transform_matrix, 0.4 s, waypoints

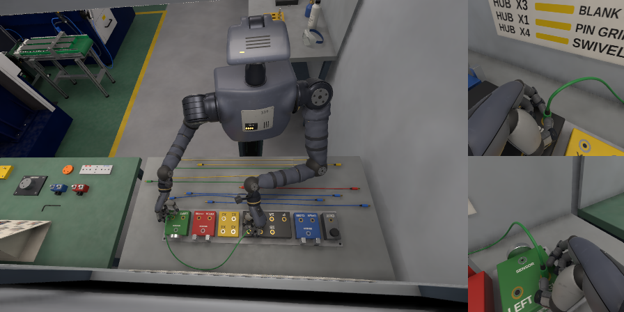R 363 -448 51, 57 39 -72, 60 -80 3, 10, tips 18 29 107, 17 65 108, 6 43 74, -10 41 65, -22 39 60. L 472 -90 64, 39 -48 -79, -80 -60 -3, 1, tips 21 -35 107, 19 -57 109, 7 -45 63, -10 -43 56, -22 -42 50. Base. Camera 634 -98 1053, -49 -1 -87, 11 99 -8
right matrix: 0.564 0.598 0.570 0.363 0.450 -0.801 0.394 -0.448 0.692 0.034 -0.721 0.051; gripper: 0.010; thumb: 0.018 0.029 0.107; index: 0.017 0.065 0.108; middle: 0.006 0.043 0.074; ring: -0.010 0.041 0.065; little: -0.022 0.039 0.060
left matrix: 0.454 -0.801 0.391 0.472 -0.643 -0.598 -0.478 -0.090 0.616 -0.034 -0.787 0.064; gripper: 0.001; thumb: 0.021 -0.035 0.107; index: 0.019 -0.057 0.109; middle: 0.007 -0.045 0.063; ring: -0.010 -0.043 0.056; little: -0.022 -0.042 0.050
base: 0.000 0.000 0.000

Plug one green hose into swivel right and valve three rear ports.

right gripper: 0.011; index: 0.018 0.064 0.108; middle: 0.006 0.044 0.074; ring: -0.010 0.041 0.066
left matrix: 0.452 -0.801 0.392 0.473 -0.642 -0.597 -0.480 -0.090 0.619 -0.035 -0.785 0.059; gripper: 0.000; thumb: 0.021 -0.048 0.098; index: 0.021 -0.044 0.100; middle: 0.007 -0.045 0.062; little: -0.021 -0.041 0.051
